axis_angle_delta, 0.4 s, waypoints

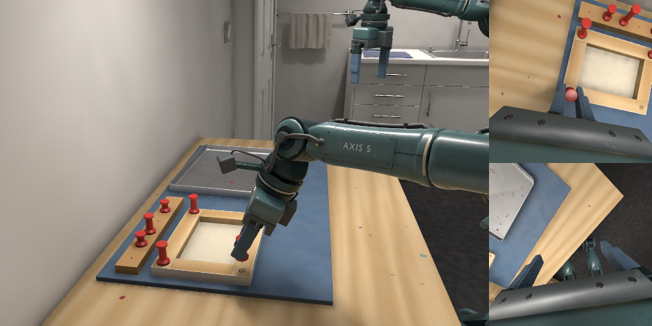R 476 -2 264, 0 0 -100, 0 -100 0, 110. L 311 576 75, 33 27 -91, 64 -77 0, 19. Base. Camera -144 966 457, 70 -61 -36, -66 -75 0

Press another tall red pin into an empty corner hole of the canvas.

left position: 0.0 0.0 -0.4; rotation: 0.73 0.69 -0.04 0.4; gripper: 0.0
base: 0.0 0.0 0.0
